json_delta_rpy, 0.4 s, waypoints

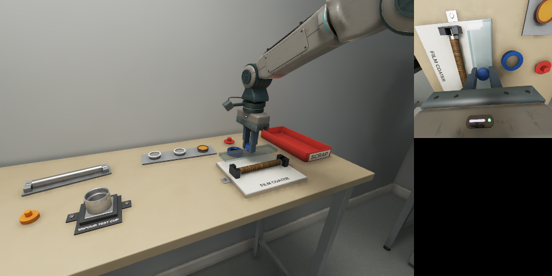R 632 -100 67, -1 0 -100, 95 -32 -1, 26. Base. Camera 295 404 339, 68 -63 -38, -67 -74 2

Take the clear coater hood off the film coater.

{"arm": {"position": {"x": -0.2, "y": 0.7, "z": -24.5}, "rotation": {"roll": 0.0, "pitch": -0.2, "yaw": 0.0}, "grip": 0.00}}
